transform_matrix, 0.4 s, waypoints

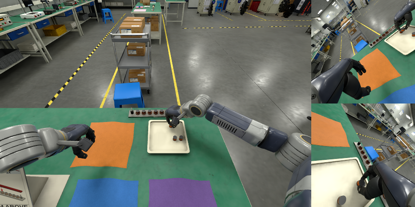R 554 -81 56, 0 1 -100, 77 64 0, 7, tips 15 31 124, 15 61 125, 6 44 64, -10 41 57, -21 40 52. L 357 241 173, 0 0 -100, -100 0 0, 42, tips 15 -18 125, 23 -75 125, 6 -75 125, -10 -40 66, -21 -39 60. Base. Head 0 43. Camera 115 0 610, 73 0 -68, 0 -100 0
right matrix: -0.642 0.766 0.001 0.554 0.766 0.642 0.006 -0.081 0.004 0.004 -1.000 0.056; gripper: 0.007; thumb: 0.015 0.031 0.124; index: 0.015 0.061 0.125; middle: 0.006 0.044 0.064; ring: -0.010 0.041 0.057; little: -0.021 0.040 0.052
left matrix: 0.005 -1.000 0.003 0.357 -1.000 -0.005 0.000 0.241 0.000 -0.003 -1.000 0.173; gripper: 0.042; thumb: 0.015 -0.018 0.125; index: 0.023 -0.075 0.125; middle: 0.006 -0.075 0.125; ring: -0.010 -0.040 0.066; little: -0.021 -0.039 0.060
base: 0.000 0.000 0.000
head: 0.000 0.749

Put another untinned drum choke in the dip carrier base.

right matrix: -0.610 0.792 -0.006 0.615 0.792 0.610 0.005 -0.077 0.007 -0.002 -1.000 0.060; gripper: 0.000; thumb: 0.016 0.039 0.122; index: 0.016 0.054 0.123; middle: 0.006 0.045 0.062; ring: -0.011 0.042 0.056; little: -0.021 0.041 0.051
left matrix: 0.005 -1.000 0.003 0.357 -1.000 -0.005 0.001 0.241 -0.001 -0.003 -1.000 0.173; index: 0.024 -0.075 0.125
head: 0.002 0.750
